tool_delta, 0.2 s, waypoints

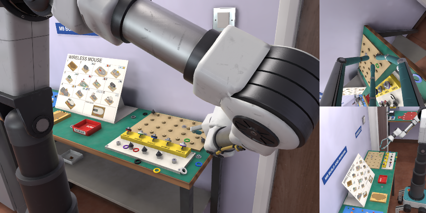R 146 478 829, -5 60 80, -56 64 -52, 25, tips 0 -19 199, 16 9 199, -16 9 199. Camera 545, -2 40 92, 100 5 0

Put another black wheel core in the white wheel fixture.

R498498499493507500501t500500500i500499501m500500500
